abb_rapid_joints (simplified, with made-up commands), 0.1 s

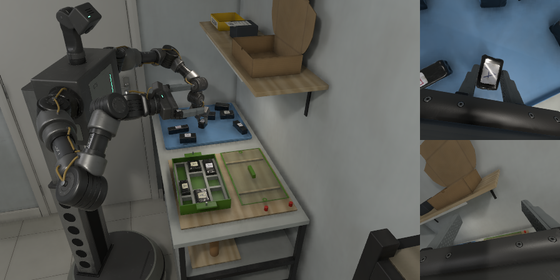R joints 73 55 -33 141 -61 -34 -41, 536 -200 1435, 84 53 -7, 50 -82 -27, 110. L joints 66 62 -98 93 -68 -36 15, 443 562 910, 11 39 -91, 96 -27 0, 39. Torso joints 893. Base. Camera 719 -1170 1919, -11 83 -55, 99 13 0
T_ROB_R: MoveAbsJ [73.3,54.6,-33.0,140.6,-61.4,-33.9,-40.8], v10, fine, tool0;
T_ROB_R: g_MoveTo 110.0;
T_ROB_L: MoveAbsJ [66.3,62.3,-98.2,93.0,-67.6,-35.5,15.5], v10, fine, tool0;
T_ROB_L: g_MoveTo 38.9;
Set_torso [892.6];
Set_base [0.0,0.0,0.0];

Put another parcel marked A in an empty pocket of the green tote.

T_ROB_R: MoveAbsJ [73.1,54.6,-32.9,140.4,-61.2,-33.8,-41.0], v10, fine, tool0;
T_ROB_L: MoveAbsJ [68.3,61.7,-97.9,101.2,-69.4,-38.8,10.1], v400, fine, tool0;
T_ROB_L: g_MoveTo 30.9;
Set_base [-0.1,0.0,0.0];
